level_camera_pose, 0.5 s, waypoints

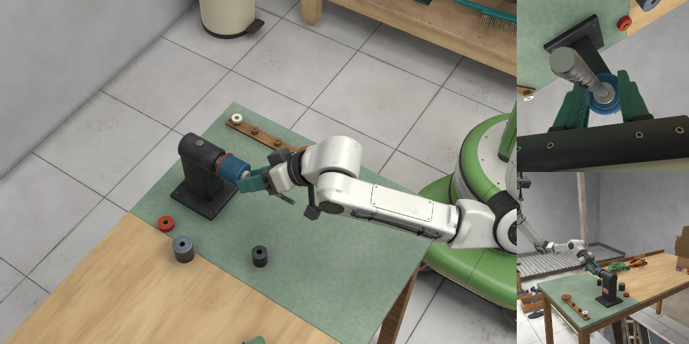R -61 1109 796, -77 60 24, -53 -38 -76, 37. Base. Camera 1256, -3 80 59, 100 4 0
R485777449423560524447462424037 B500500500

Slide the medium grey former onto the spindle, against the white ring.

R487775449423560524446461425043
